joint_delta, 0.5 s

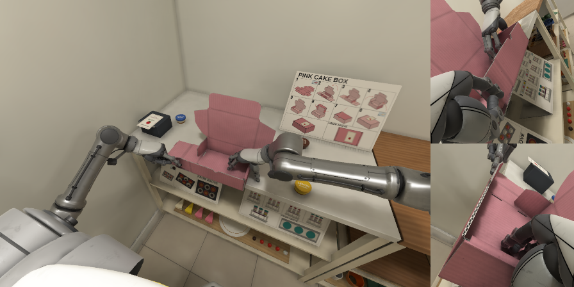R joints 72 33 -86 106 64 -38 13, 552 102 875, 2 5 -100, 15 99 5, 104, tips 9 -10 133, 25 113 135, 6 112 135, -11 113 132. L joints -6 40 23 119 88 -86 -45, 449 418 876, 13 -21 -97, -52 82 -25, 0, tips 27 -85 102, 31 -119 131, 6 -44 70, -11 -41 63. Torso joints 729. Base. Head 25 43. Camera 125 34 1434, 66 30 -68, 42 -91 0

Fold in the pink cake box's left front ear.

R507486488483516484498500t500502500i500500500m498506501r500500500 L664532368386517423423501t500499500i500500500m500501500r500500500 B500500500 E499500
